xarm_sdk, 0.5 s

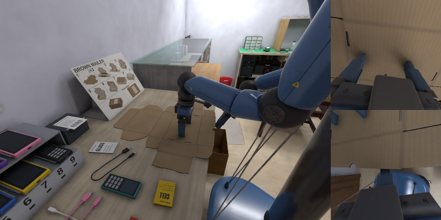R 270 -95 803, 46 41 -79, 26 -91 -32, 0. L 408 13 835, 1 0 -100, 0 -100 0, 94. Base. Camera 266 567 1266, 34 -79 -51, -93 -37 -3
right.set_servo_cartesian([269.6, -95.5, 803.3, -158.0, -31.5, 3.7])
right.set_gripper_position(0)
left.set_servo_cartesian([407.9, 13.3, 834.8, -180.0, -0.5, 0.0])
left.set_gripper_position(848)
base.move(0.0, 0.0, 0.0)

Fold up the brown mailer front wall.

right.set_servo_cartesian([270.3, -96.0, 803.1, -157.9, -31.5, 3.7])
right.set_gripper_position(2)
left.set_servo_cartesian([391.3, 12.2, 826.9, -180.0, 0.0, 0.0])
left.set_gripper_position(850)
base.move(-0.1, 0.1, 0.0)
